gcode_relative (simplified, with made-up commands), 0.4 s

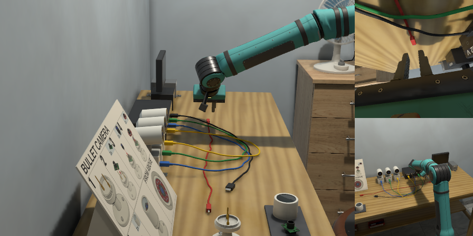R 765 125 67, 23 -61 -76, 93 36 0, 21. Base. Camera 117 1820 617, 40 -86 -31, -91 -42 1

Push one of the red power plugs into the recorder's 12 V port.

G91 G1 X9.7 Y-22.3 Z-34.8 A0.0 B0.0 C1.1 S20.7
